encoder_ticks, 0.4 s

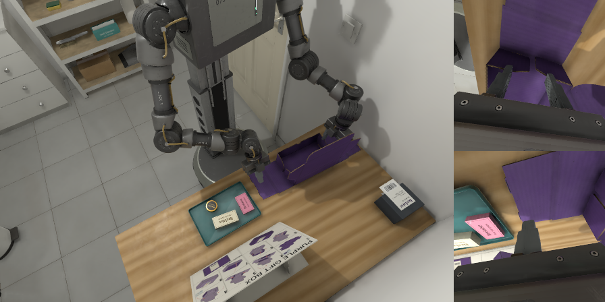R joints 15 23 -60 94 1 -73 69, 448 -150 805, 44 -6 -90, 15 99 0, 0. L joints 23 -1 14 65 -66 -89 -44, 514 209 822, -2 -14 -99, 99 -14 0, 58. Torso joints 915. Base. Camera 778 -505 1851, -44 27 -86, 61 79 -6
2218,2305,1368,3123,2056,1220,2835,0,2311,2033,2203,2783,1297,1038,1545,58,915,0,0,2048

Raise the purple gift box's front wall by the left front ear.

2205,2331,1372,3043,2066,1331,2830,0,2299,2048,2174,2775,1317,1069,1543,60,914,0,0,2048
